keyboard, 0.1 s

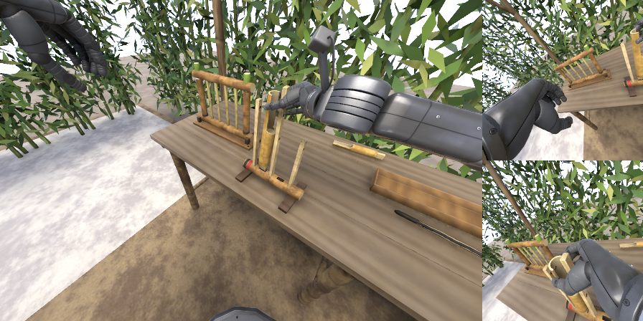R 88 180 427, -68 49 54, 58 -8 81, 31, tips 17 20 124, 23 66 126, 5 68 125, -12 56 120, -27 62 110. L -274 79 315, 6 97 25, -23 26 -94, 35, tips 15 -22 125, 21 -71 125, 4 -72 125, -13 -72 121, -28 -74 110. Base. Camera 491, -1 67 74, 100 1 0

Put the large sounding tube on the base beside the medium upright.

R> f3 x15
